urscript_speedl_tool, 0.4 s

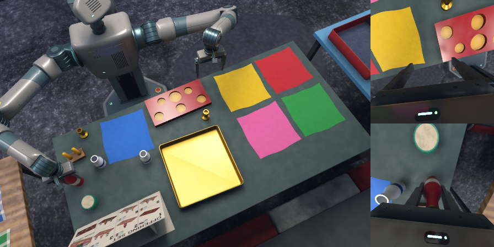R -600 1212 243, 0 100 0, -91 0 -40, 53. L 79 1142 803, 0 100 0, -96 0 -30, 128. Base. Camera 1274, -4 92 40, 100 4 0

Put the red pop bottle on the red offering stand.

speedl(in_tool([0.002, 0.000, -0.083, 0.00, 0.00, 0.00]), a=5) # right
rq_move(161) # right
speedl(in_tool([0.000, 0.000, 0.000, 0.00, 0.00, 0.00]), a=5) # left
rq_move(0) # left
set_base([0.000, 0.000, 0.000])
